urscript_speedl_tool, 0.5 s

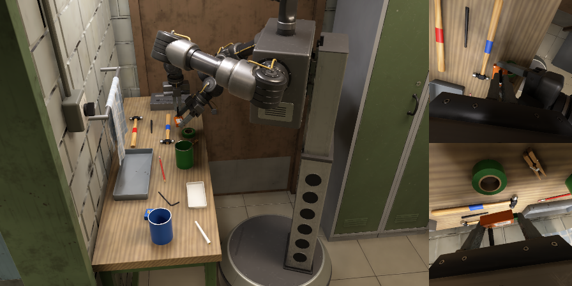R -160 886 1484, -71 68 -18, 25 0 -97, 69. L -169 835 1505, 0 100 1, 99 0 16, 7. Base. Camera 971, 0 56 83, 100 1 0

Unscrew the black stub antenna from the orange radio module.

speedl(in_tool([0.000, 0.000, 0.000, 0.00, 0.00, 0.00]), a=5) # right
rq_move(118) # right
speedl(in_tool([0.002, 0.000, 0.001, 0.00, 0.00, -1.97]), a=5) # left
rq_move(255) # left
set_base([0.000, 0.000, 0.000])
